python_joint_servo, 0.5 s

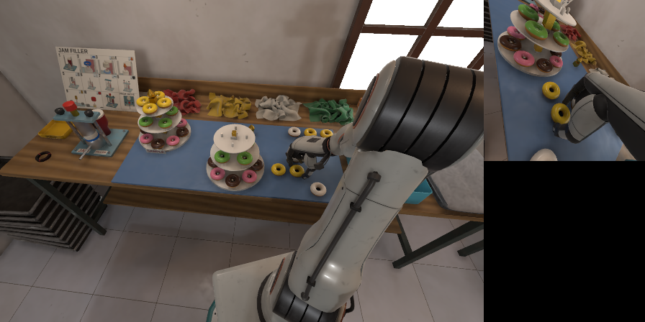R joints 42 15 125 48 45 -124, 490 -209 36, 0 0 -100, 93 38 0, 32, tips 21 29 176, 22 104 178, 9 61 100, -14 57 89, -30 56 80. Torso joints 463. Base. Camera 16 137 726, 63 -15 -76, -23 -97 0
arm.servo_j([0.728, 0.254, 2.189, 0.843, 0.786, -2.157])
arm.gripper.move(0.032)
arm.move_thumb(0.021, 0.029, 0.176)
arm.move_index(0.022, 0.104, 0.178)
arm.move_middle(0.009, 0.061, 0.100)
arm.move_ring(-0.014, 0.057, 0.089)
arm.move_little(-0.030, 0.056, 0.080)
torso.move(0.463)
base.move(0.000, 0.000, 0.000)

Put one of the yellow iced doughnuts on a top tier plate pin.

arm.servo_j([0.716, 0.149, 2.156, 0.678, 0.892, -2.030])
arm.gripper.move(0.017)
arm.move_thumb(0.021, 0.033, 0.176)
arm.move_index(0.021, 0.099, 0.177)
arm.move_middle(0.009, 0.062, 0.097)
arm.move_ring(-0.015, 0.059, 0.086)
arm.move_little(-0.030, 0.057, 0.079)
